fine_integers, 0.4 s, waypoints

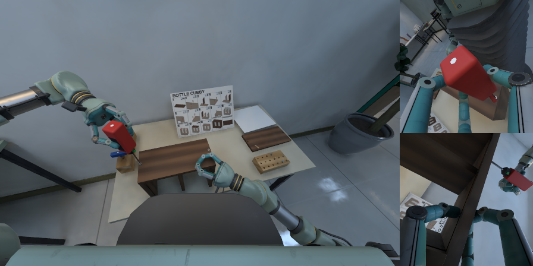R 367 10 245, 50 87 1, 0 -1 100, 9, tips 0 -19 133, 5 8 131, -6 8 131. L 367 230 412, -48 -77 -41, -83 56 -7, 33, tips 0 39 147, 10 -14 141, -11 -13 142. Base. Head 0 49. Camera 101 0 729, 66 0 -75, 0 -100 0
36747,1036,24494,5161,19212,19357,948,0,-1924,13287,504,751,13120,-638,763,13066,36741,22952,41239,9302,-18456,6906,3253,0,3917,14680,993,-1379,14077,-1092,-1255,14183,0,0,0,14,8515

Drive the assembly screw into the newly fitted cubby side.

36788,1027,24445,5148,19287,19283,1177,-100,679,10741,-605,-1746,11513,1507,-878,10420,36627,23015,40326,9028,-18700,6639,1743,0,-872,12055,422,1617,12957,-476,1654,12962,3,-3,-6,21,8514
